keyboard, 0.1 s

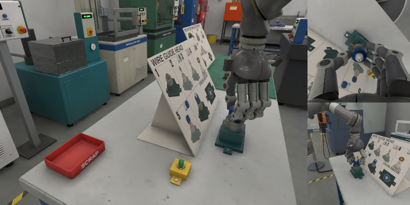R 249 273 494, 1 100 0, 17 0 -99, 41, tips 0 -32 176, 30 29 178, 0 32 179, -30 28 178. Base. Camera 1236, 0 46 89, 100 0 0

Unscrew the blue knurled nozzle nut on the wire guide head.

> a1 e1 x2 thumb 0 5 -1 index 0 -4 0 middle 0 -3 0 ring 0 -4 0
